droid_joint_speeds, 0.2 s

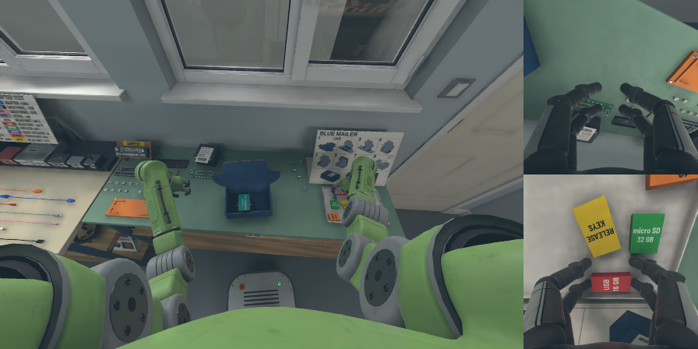R joints 32 22 28 28 28 -93 -90, 512 -462 19, 0 0 -100, 8 100 0, 52, tips 18 -34 147, 18 34 147, -18 37 147, -18 -37 147. L joints 20 -12 48 71 40 -112 -63, 518 345 142, 26 4 -97, -17 99 0, 26, tips 18 21 147, 18 -21 147, -18 -21 147, -18 21 146. Torso joints 824. Base. Camera 105 -5 859, 56 -4 -83, -6 -100 0

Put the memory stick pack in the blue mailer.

[0.00, -0.19, 0.30, 0.10, 0.11, -0.27, 0.11, 0.58, 0.000, 0.000, 0.000, 0.000, 0.000, 0.000, 0.000, -0.005, -0.002, 0.000, 0.005, 0.001, 0.00, -0.01, 0.00, 0.01, 0.00, 0.00, 0.00, 0.80, 0.000, 0.000, 0.000, 0.000, 0.000, 0.000, 0.000, 0.000, 0.000, 0.000, 0.000, 0.000, 0.000, 0.000, 0.000, 0.00]
